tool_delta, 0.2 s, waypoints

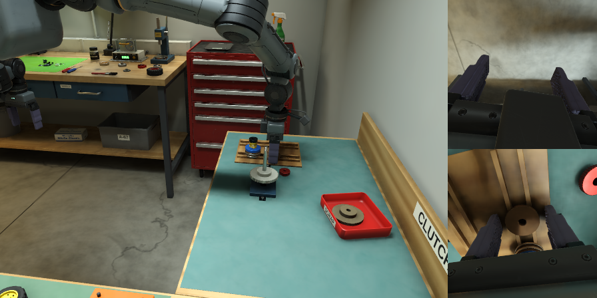R 161 503 941, 0 100 0, -15 0 -99, 64. L -734 489 1151, 0 100 0, 95 0 -30, 94. Base. Camera 522, 0 46 89, 100 0 0

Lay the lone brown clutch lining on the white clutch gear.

R500501500500500500460 L500500500 B500500500
